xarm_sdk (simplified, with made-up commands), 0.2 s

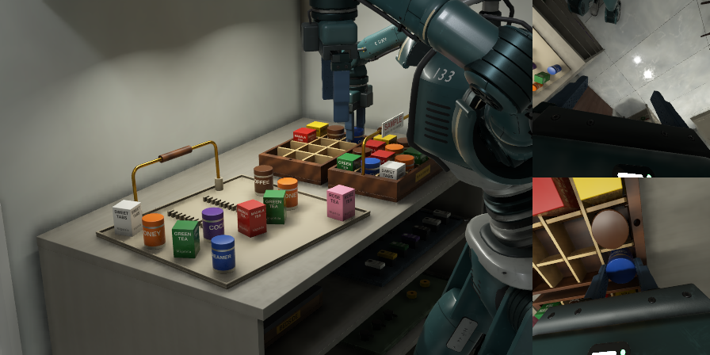R 141 -733 71, 0 2 -100, -63 -78 -1, 44. L 334 269 437, 0 0 -100, 0 100 0, 110. Base. Camera 505 1489 776, -5 -94 -35, -100 7 -3
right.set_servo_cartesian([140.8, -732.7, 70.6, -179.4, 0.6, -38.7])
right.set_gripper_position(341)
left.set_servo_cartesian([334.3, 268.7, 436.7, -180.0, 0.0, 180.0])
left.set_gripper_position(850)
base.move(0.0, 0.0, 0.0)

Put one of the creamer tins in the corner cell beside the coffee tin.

right.set_servo_cartesian([140.8, -732.7, 65.6, -179.4, 0.6, -38.7])
right.set_gripper_position(265)
left.set_servo_cartesian([334.3, 268.9, 436.6, -180.0, 0.0, 180.0])
